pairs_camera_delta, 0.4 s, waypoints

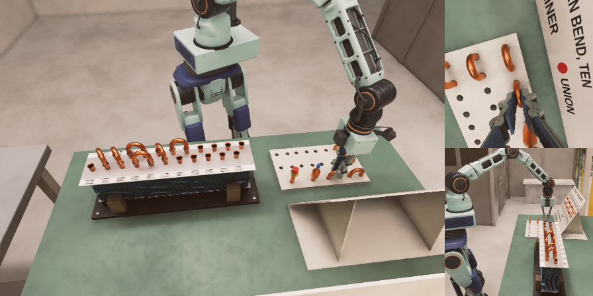R 361 68 829, 2 68 74, 10 73 -67, 12. Base. Camera 713, -1 -68 -73

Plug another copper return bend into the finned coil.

position x=-24 y=-61 z=-70 rotation rx=-0.1 ry=+0.0 rz=-0.1 grip=-3 | base forward=+0 left=+0 turn_left=+0.0
